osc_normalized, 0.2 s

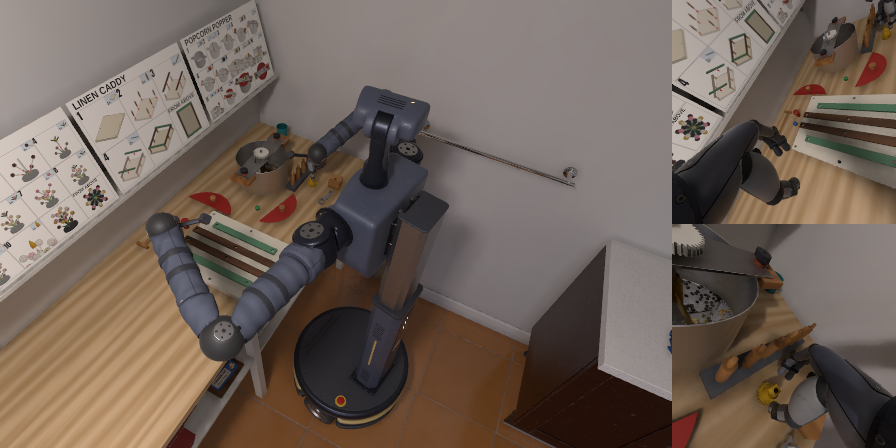R 475 -272 918, 0 0 -100, 62 -78 0, 40, tips 15 19 125, 24 74 125, 6 75 126, -10 40 66, -21 40 60. L 430 401 1124, 0 0 -100, -87 50 0, 41, tips 16 -19 124, 24 -75 125, 6 -75 125, -10 -41 66, -21 -39 60. Base. Camera -334 761 2090, 36 -56 -75, -79 -60 7

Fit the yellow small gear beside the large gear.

[0.002, 0.006, -0.099, 0.000, 0.000, 0.000, 0.17, 0.000, 0.000, 0.000, 0.000, 0.000, 0.000, 0.000, 0.000, 0.000, 0.000, 0.000, 0.000, 0.000, 0.000, 0.000, 0.000, 0.000, 0.000, 0.000, 0.000, 0.000, 0.15, 0.000, 0.000, 0.000, 0.000, 0.000, 0.000, 0.000, 0.000, 0.000, 0.000, 0.000, 0.000, 0.000, 0.000, 0.000, 0.000, 0.000, 0.000]
